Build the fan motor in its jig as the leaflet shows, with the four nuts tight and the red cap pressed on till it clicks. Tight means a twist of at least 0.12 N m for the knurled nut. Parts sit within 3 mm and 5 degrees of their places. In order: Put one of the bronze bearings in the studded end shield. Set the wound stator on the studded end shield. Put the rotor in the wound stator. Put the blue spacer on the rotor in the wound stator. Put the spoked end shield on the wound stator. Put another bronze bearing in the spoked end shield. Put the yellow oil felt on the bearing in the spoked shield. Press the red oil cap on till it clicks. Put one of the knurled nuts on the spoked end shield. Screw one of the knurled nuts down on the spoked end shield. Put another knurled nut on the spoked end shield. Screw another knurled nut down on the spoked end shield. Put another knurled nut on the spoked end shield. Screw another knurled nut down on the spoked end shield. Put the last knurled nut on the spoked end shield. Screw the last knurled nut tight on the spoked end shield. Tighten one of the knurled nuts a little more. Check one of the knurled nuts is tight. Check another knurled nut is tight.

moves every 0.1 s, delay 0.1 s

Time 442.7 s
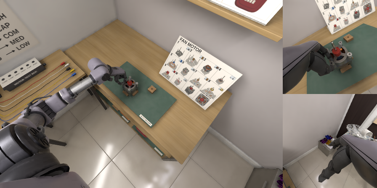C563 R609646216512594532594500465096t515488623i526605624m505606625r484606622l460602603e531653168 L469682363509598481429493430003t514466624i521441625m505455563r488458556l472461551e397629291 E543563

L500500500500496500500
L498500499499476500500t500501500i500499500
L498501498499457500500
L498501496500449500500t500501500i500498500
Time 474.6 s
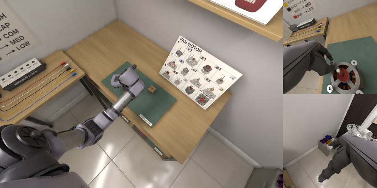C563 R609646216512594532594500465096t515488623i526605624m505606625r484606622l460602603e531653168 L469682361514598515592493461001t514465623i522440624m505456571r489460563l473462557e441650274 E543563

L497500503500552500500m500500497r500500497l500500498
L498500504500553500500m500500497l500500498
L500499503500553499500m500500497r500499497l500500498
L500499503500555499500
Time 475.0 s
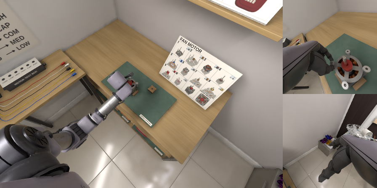C563 R609646216511594532594500465096t515488623i526605624m505606625r484606622l460602603e531653168 L468683362520598501539493408001t513464623i522441624m505456567r489460560l473462555e416647274 E543563

L501500503500553499500t504487496i499513495m500500497r500499497l500499498
L502500503500553499500
L502499503499553499500
L503499502499550499500t505486495m500499498r500499499l500499499
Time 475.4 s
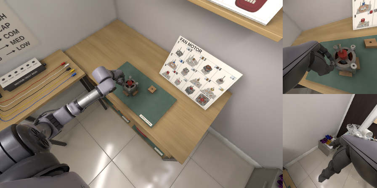C563 R609646216511594532594500465096t515488623i526605624m505606625r484606622l460602603e532653168 L469683362515598488469493405001t513464623i522441624m505456564r488459557l473461553e401637282 E543563

L503499501500530498500
L502499500500510498500
hold
hold
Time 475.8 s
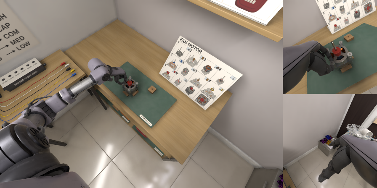C563 R609646216512594532594500465096t515488623i526605624m505606625r484606622l460602603e531653168 L469682363509598482429493430002t514465623i522441624m505455562r488458556l472461552e397629291 E543563

Lt503489497i499510497l500499499
Lt501496499i500503499l500500499
Lt500501500i500499500l500501500
Ll500501501
Lt501500500i500499500
Lt501500500i500499500
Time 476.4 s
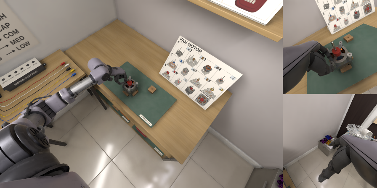C563 R609646216512594532594500465096t515488623i526605624m505606625r484606622l460602603e531653168 L469682363509598481429493430005t513467624i522439624m505455562r488458556l473461552e397629291 E543563

L500500500500496500500
L499500499499478500500
L498501498499459500500t501499499i500501500
L498501496500450500500
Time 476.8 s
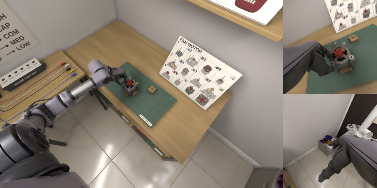C563 R609646216512594532594500465096t515488623i526605624m505606625r484606622l460602603e531653168 L469682363515598484455492411006t514468624i522439625m505455562r488458556l473461552e398633286 E543563

L499501496500448500500
L499501497500447501500
L499500497500450501500i500502499
L500500497501468501500
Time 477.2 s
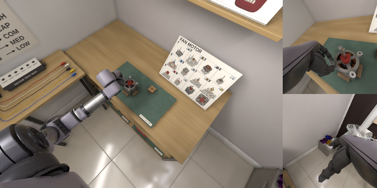C563 R609646216512594532594500465096t515488623i526605624m505606625r484606622l460602603e531653168 L469682362522598499529492405005t514467623i522439625m505455562r488458556l473461552e415646274 E543563

Li500502499
Li500503499
hold
hold
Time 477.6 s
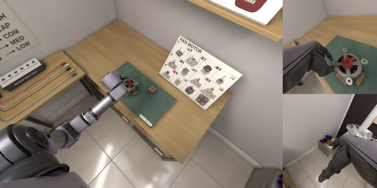C563 R609646216512594532594500465096t515488623i526605624m505606625r484606622l460602603e531653168 L468682362521598502538493408005t515467623i522439624m505455562r488458556l473461552e419648273 E543563

Lt500500501i500503500
Lt499500501
L500501500
Lt500500501i500497501m500501512r500502510l500502508
Lt501500500i500498500
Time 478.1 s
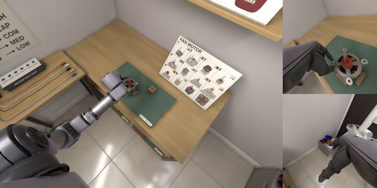C563 R609646216512594532594500465096t515488623i526605624m505606625r484606622l460602603e531653168 L468682362521598502538493408005t514468624i522440625m505455562r488458556l473461552e419648273 E543563

Lt502494498i500505498m500500508r500501507l500501505
Lt502488496i499512496m500500498r500499498l500499498
L500500501500503500500t501491498i499510498m500500497r500500497l500500497
L500500501500508500500t501491498i499509498m500500497r500500497
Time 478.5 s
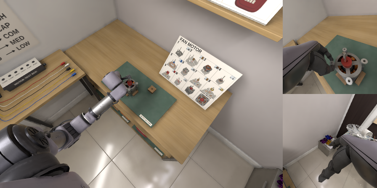C563 R609646216512594532594500465096t515488623i526605624m505606625r484606622l460602603e531653168 L469683362521598501538493408002t514465623i522440624m505456571r489459563l473462557e419647273 E543563

L500500501500512500500t502491498m500500497r500500497l500500498
L500500501500514500500t502490497i499509497m500500497l500500498
L500500500500514500500m500500497r500499497l500500498
L500500501500514500500m500500497r500499497l500499498
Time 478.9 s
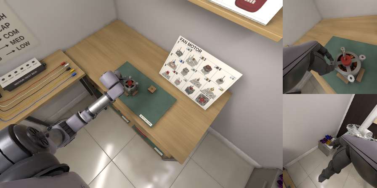C563 R609646216512594532594500465096t515488623i526605624m505606625r484606622l460602603e531653168 L469682362521598498523493403002t514466624i522441625m505456568r489459560l473462555e414646274 E543563

L500500501500511500500
Lt502490497m500500497r500499498l500499498
hold
hold
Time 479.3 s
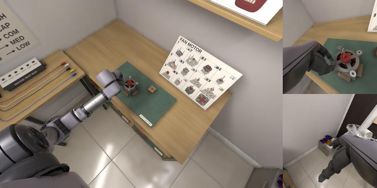C563 R609646216512594532594500465096t515488623i526605624m505606625r484606622l460602603e531653168 L468682362520598495508493401002t514465624i522441625m505456564r488458557l473461552e409643276 E543563

Lt501495499i500505499
Lt500501500i500501500m500500501r500500501l500500501
Li500499500
hold
Lt500501500i500499500
Li500499500
Lt500502500i500497500
hold
Lt500502500m500500504r500501503l500501502
Lt501502500m500500506r500501505l500501504
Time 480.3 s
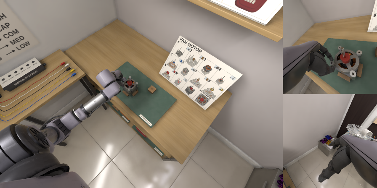C563 R609646216512594532594500465096t515488623i526605624m505606625r484606622l460602603e531653168 L468682362520598495509493401008t514469624i522436625m505456564r488458557l473461553e409643276 E543563

L500500499499491500500m500500506r500501505l500501505
L500500498499474500500m500500505r500501505l500500504
L501500498500472500500t501497500i500503500m500500505r500501504l500500503
L502500498501485500500t500496500i499505500m500500503r500501503
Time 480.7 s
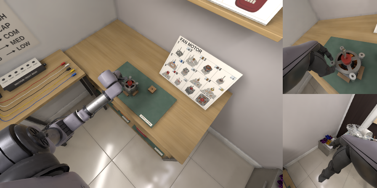C563 R609646216512594532594500465096t515488623i526605624m505606625r484606622l460602603e531653168 L468682362521598499531492405009t515471624i522436626m505457572r489459564l473462558e418647273 E543563

Lt500496500
L498500501500499500500t500496500i500500499
Lt500501500i500502499
Lt501491497i499512496m500500499r500500499l500500499
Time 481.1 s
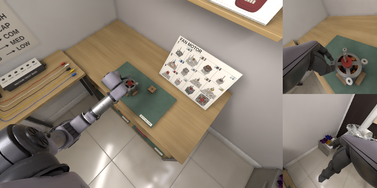C563 R609646216512594532594500465096t515488623i526605624m505606625r484606622l460602603e531653168 L468682362521598501539493408004t515467624i522439625m505457574r489460566l473462559e419648273 E543563

L500500500t502481493i498522492m500500497r500500497l500500497
Lt503474489i498527487
L500500499500503500500m500500497r500500497l500500497
L500500500500509500500t505475489m500500497r500500497l500500498
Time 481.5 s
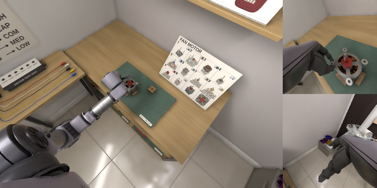C563 R609646216512594532594500465096t515488623i526605624m505606625r484606622l460602603e531653168 L469682362521598501539493408001t513465623i521442625m505456572r489460563l473462557e419648273 E543563

L499500500500513500500t507476490i498526487m500500497l500500498
L499500500500514500500m500500497r500500497l500500498
L499500500500514500500t508476490m500500497l500499498
L499500500500514500500m500500497r500499497l500499498
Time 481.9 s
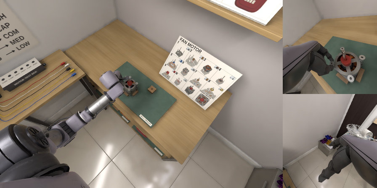C563 R609646216512594532594500465096t515488623i526605624m505606625r484606622l460602603e531653168 L469682362521598498523493403000t512464623i521442625m505456568r489460560l473462554e414646274 E543563

L499500500500511500500
Lt508476490m500500497r500499498l500499498
hold
hold
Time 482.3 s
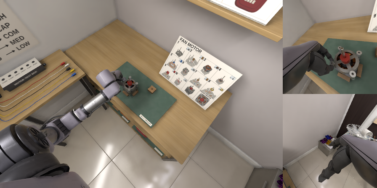C563 R609646216512594532594500465096t515488623i526605624m505606625r484606622l460602603e531653168 L469682362520598495509493401000t512464623i521442625m505456564r488459557l473461552e409643276 E543563

Lm500499499r500499499l500499499
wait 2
Lt504487496i499514495
Lt500501500i500501500m500501500
Li500499500r500501501
Lt500501500
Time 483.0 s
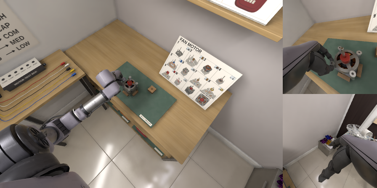C563 R609646216512594532594500465096t515488623i526605624m505606625r484606622l460602603e531653168 L469682362521598495508493401003t512466623i522440626m505456563r488458556l472460551e409643276 E543563

hold
Lt500501500i500500499
Lt500504500i500497500
Li500497500
Lt500502500i500498500
Lt501501500m500500505r500501503l500502504
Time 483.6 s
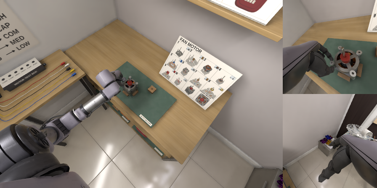C563 R609646216512594532594500465096t515488623i526605624m505606625r484606622l460602603e531653168 L468682362520598495508493401008t512470623i522437625m505456563r488459557l472460551e409643276 E543563

Lt502501501m500501506r500501505l500501504
Li500499500m500500506r500501506l500501504
Lt502501501m500500506r500500506l500501505
Lm500499505r500500504
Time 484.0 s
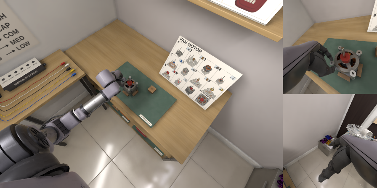C563 R609646216512594532594500465096t515488623i526605624m505606625r484606622l460602603e531653168 L468682362520598495508493401010t514471624i522436625m505457570r489460563l473462556e409643276 E543563

Lm500500504l500501503
L500500500500491500500r500500501l500500502
L500500499499474500500m500500501
L501501497500472500500t500496500i500502501
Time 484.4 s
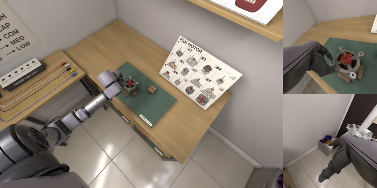C563 R609646216512594532594500465096t515488623i526605624m505606625r484606622l460602603e531653168 L468682362521598498525492404010t515471625i522436625m505457574r489460566l473462559e414646274 E543563

L502500498500484500500t500494500i500504501
L500500500500496501500i500505500
Lt500495500i499507500
Lt501492497i499510496m500500499l500500499
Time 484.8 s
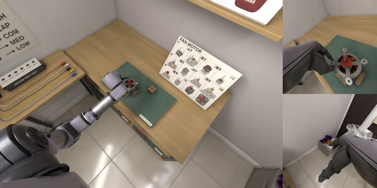C563 R609646216512594532594500465096t515488623i526605624m505606625r484606622l460602603e531653168 L469682362521598501539493408004t515467625i522439626m505457574r489460566l473462560e420648273 E543563

Lt502480492i498520491m500500497r500500497l500500497
L499500500500503500500t503474488i498526486
L499500500500509500500t504473488i498527486m500500497r500500497
L499500501500513500500t506472487i498528485m500500497r500500497l500500498
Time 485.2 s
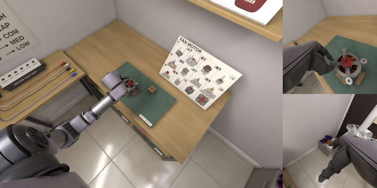C563 R609646216512594532594500465096t515488623i526605624m505606625r484606622l460602603e531653168 L469683362521598500533493406000t512464623i521441625m505457571r489460563l473462557e417647273 E543563

L499499501500514500500t508472487i498529484m500500497l500500498
L499499501500514500500m500500497r500500497l500500498
L498499501500514500500m500500497r500499497l500500498
L498499501500510500500t509472487m500500497l500499498
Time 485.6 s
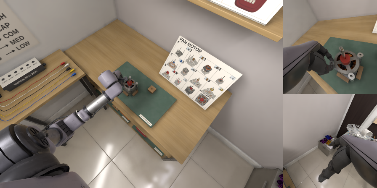C563 R609646216512594532594500465096t515488623i526605624m505606625r484606622l460602603e531653168 L469683362521598496515493401000t511463623i521442625m505456568r489460560l473462555e413645275 E543563

L499500500500505500500m500500497r500499498l500499498
hold
Lt509472487i498528485m500499498r500499498l500499498
hold
Lt505485495i499515494l500500499
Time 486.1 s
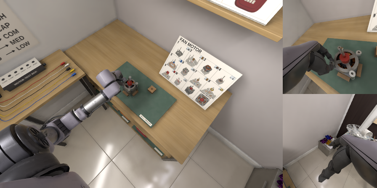C563 R609646216512594532594500465096t515488623i526605624m505606625r484606622l460602603e531653168 L469683362520598495508493401000t512463623i521442625m505456564r488458557l472461552e409643276 E543563

Lt499500500i500501500m500501501r500501501l500501501
Lt500501500i500499500
hold
L499500500t500500499i500500499
Lt500501500i500500499
Lt500504500i500497500
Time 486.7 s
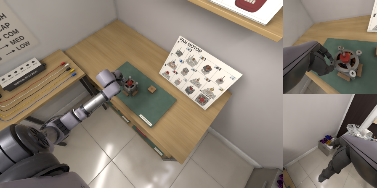C563 R609646216512594532594500465096t515488623i526605624m505606625r484606622l460602603e531653168 L469683362520598495508493401003t511466623i522439625m505457564r488459557l473462552e409643276 E543563

Li500496500
hold
Lt502502500i500499500m500500504r500501504l500500503
Lm500500506r500501506l500501505
Lt503502501m500500506r500501506l500501505
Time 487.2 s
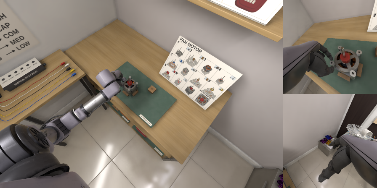C563 R609646216512594532594500465096t515488623i526605624m505606625r484606622l460602603e531653168 L468683362520598495508493401009t512470624i522435625m505457567r489460559l473462554e409643276 E543563

Lm500500506r500500505l500500504
hold
hold
L500500499500483500500l500500501
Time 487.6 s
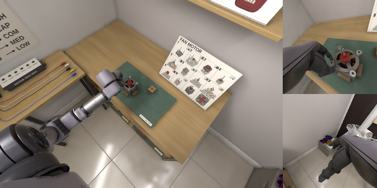C563 R609646216512594532594500465096t515488623i526605624m505606625r484606622l460602603e531653168 L468683362520598495508493401011t515472624i522436625m505457573r489460565l473462559e409643276 E543563

L499500498500468500500t500498500
L501500498500476500500t500494500i499504500
hold
L499499501t500495500
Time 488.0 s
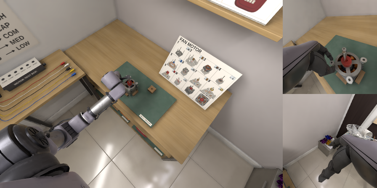C563 R609646215512594532594500465096t515488623i526605624m505606625r484606622l460602603e531653168 L468682362521598501538493408006t515468625i522438625m505457574r489460566l473462560e419647273 E543563

L500500500500499500500t500496500i499504500
Lt500500499
L500500500500501500500t501494498i500504499
L499500500500506500500t502482493i499516493m500500498r500500498l500500498
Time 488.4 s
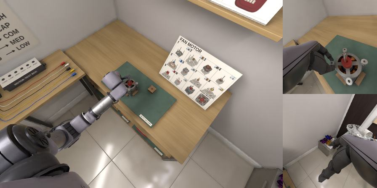C563 R609646216512594532594500465096t515488623i526605624m505606625r484606622l460602603e531653168 L468682362521598501539493408004t514467625i522440626m505457574r489460566l473462560e419647273 E543563

L500500500500511500500t504471488i498526487m500500497r500500497
L500500501500514500500t504468485i497529484m500500497l500500497
L500500501500514500500t506470486m500500497r500500497
L499500501500514500500m500500497r500500497l500500498
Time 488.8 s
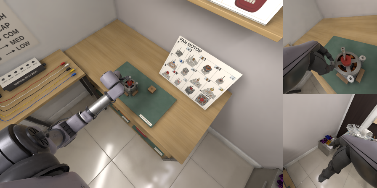C563 R609646216512594532594500465096t515488623i526605624m505606625r484606622l460602603e531653168 L469682362521598498525493404000t512464623i521441625m505457571r489460563l473462557e415646274 E543563

L499500501500513500500m500500497l500500498
L498499501500508500500t510471487m500500497r500499497l500500498
hold
L499500500m500500497r500499497l500499498
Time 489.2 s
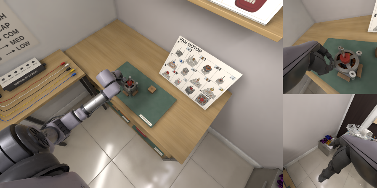C563 R609646216512594532594500465096t515488623i526605624m505606625r484606622l460602603e531653168 L468682362520598495509493401000t512463623i521442625m505457567r488459559l473462555e409643276 E543563

hold
Lt507477491i498522490
Lt502492498i499508497m500500501r500500501l500501501
Lt500501500i500499500m500500502
hold
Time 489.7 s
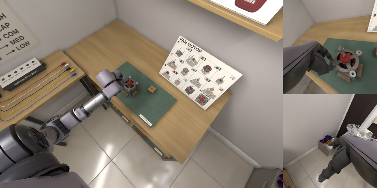C563 R609646216512594532594500465096t515488623i526605624m505606625r484606622l460602603e531653168 L468682362520598495509493401001t512464624i522441625m505457565r488459557l473462553e409643276 E543563

hold
Lt500501500i500500499
Lt500503500i500498500
Lt500504500i500497500
Lt500503500i500497500
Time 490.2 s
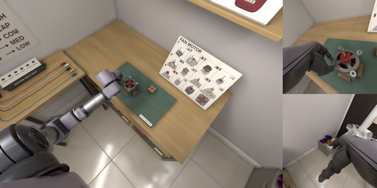C563 R609646216512594532594500465096t515488623i526605624m505606625r484606622l460602603e531653168 L468682362520598495509493401006t512468624i522438625m505457566r488459558l473462554e409643276 E543563

Lt501503500m500500502r500501503l500500502
Lt502502500m500500505r500501505l500500503
Lt503502501i500500501m500500506r500501506l500500504
Lm500500505l500500503
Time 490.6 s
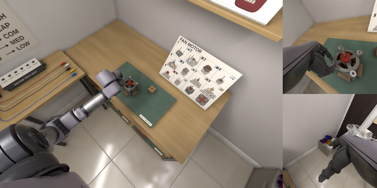C563 R609646216512594532594500465096t515488623i526605624m505606625r484606622l460602603e531653168 L468682362520598495509493401010t513471624i522436625m505457571r489460563l473462557e409643276 E543563

Lr500500503l500500502
hold
L500500500500497500500m500500501l500500501
L500500499500483500500
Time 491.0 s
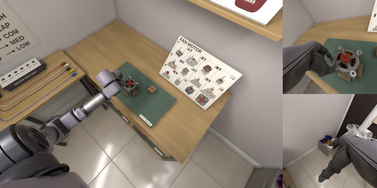C563 R609646216512594532594500465096t515488623i526605624m505606625r484606622l460602603e531653168 L468682362520598495509493401010t515472625i522436626m505457573r489460566l473462559e409643276 E543563

L500500498500470500500t501497500i500503500
L502500498500478500500t500493500i499506500
L501500499500492500500
Lt500494500i500501500
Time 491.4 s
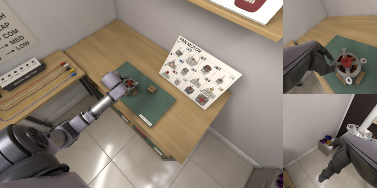C563 R609646216512594532594500465096t515488623i526605624m505606625r484606622l460602603e531653168 L468682362522598501538493408004t515467625i522439626m505457574r489460566l473462559e419647273 E543563

Lt501493498i499509497m500500499
Lt502483493i499518492m500500497r500500497l500500497
L500500500500501501500t503478490i498524489
L499500501500506501500m500500497r500500497
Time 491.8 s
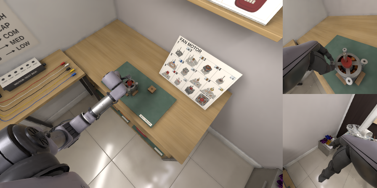C563 R609646216512594532594500465096t515488623i526605624m505606625r484606622l460602603e531653168 L468682362521598501538493408001t514465624i521441625m505457572r489460563l473462557e419648273 E543563

L499500501500511500500t504475489i498526487m500500497r500500497l500500498
L499500501500513500500t505471487i498529485m500500497l500500498
L499499501500514500500i498529484m500500497r500500497l500500498
L500499501500514500500m500500497r500499497l500500498
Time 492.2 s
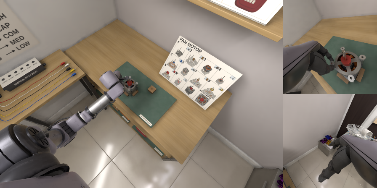C563 R609646216512594532594500465096t515488623i526605624m505606625r484606622l460602603e531653168 L468682362520598497521493402000t513465624i521442625m505457568r489460560l473462555e413645275 E543563

L499500501500513500500t506471486m500500497l500499498
L499500500500509499500
Lm500499497r500499498l500499498
L499499500
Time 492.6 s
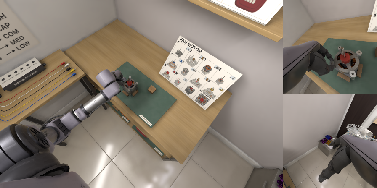C563 R609646216512594532594500465096t515488623i526605624m505606625r484606622l460602603e531653168 L469683362521598495508493401000t513464623i521442625m505456565r488458558l473461553e409643276 E543563

hold
Lt505478491i498522490r500499499l500499499
Lt502492498i500508497r500500501l500499500
Lt500501500i500499500m500500501l500500501
Lr500501501
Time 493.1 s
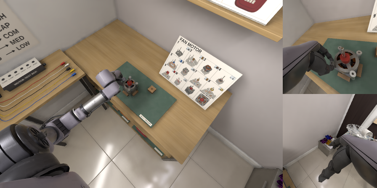C563 R609646216512594532594500465096t515488623i526605624m505606625r484606622l460602603e531653168 L468682362521598495508493401003t513466624i522440625m505456563r488458557l472460552e409643276 E543563

hold
Lt500500499i500500499
Lt500502500i500498500
Lt500504500i500497500
Lt500503500
Lt501503500m500501504r500501503l500501502
Lm500500506r500501505l500501504
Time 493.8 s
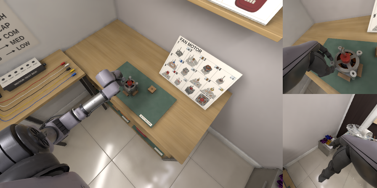C563 R609646216512594532594500465096t515488623i526605624m505606625r484606622l460602603e531653168 L468682362521598495508493401009t513470623i522436625m505456565r488459558l473461553e409643276 E543563

Lt501501501m500501507r500501506l500501505
Lm500500506r500501505l500501504
L500500500500497500500i500499500r500500504l500501503
L500500499500482500500t501500500l500500502
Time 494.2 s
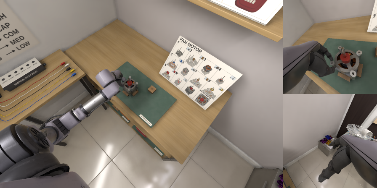C563 R609646216512594532594500465096t515488623i526605624m505606625r484606622l460602603e531653168 L468682362521598495510493401010t514471624i522436625m505457573r489460565l473463558e409643276 E543563

L500501498499470500500t501498500i500501500m500500501
L502501497500477500500t501495500i500504500
L501500499500491501500
Lt500495500i500504500
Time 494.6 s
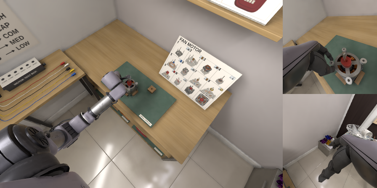C563 R609646216512594532594500465096t515488623i526605624m505606625r484606622l460602603e531653168 L469682362521598501538493408005t515468624i522438626m505457574r489460566l473462559e419647273 E543563

Lt500496500i500499500
Lt500494498i499506498
Lt502482493i499518493m500500497r500500498l500500498
Lt504472487i498528486r500500497
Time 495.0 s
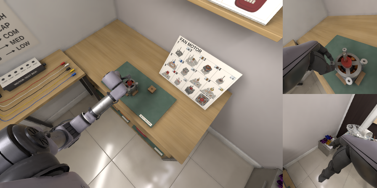C563 R609646216512594532594500465096t515488623i526605624m505606625r484606622l460602603e531653168 L468682362521598501538493408002t515465624i522440625m505457573r489460565l473462559e419648273 E543563

Lt504471486i498529485m500500497l500500497
Lt505470486m500500497r500500497
Li498528485m500500497r500500497l500500498
Lt508472487m500500497l500500498
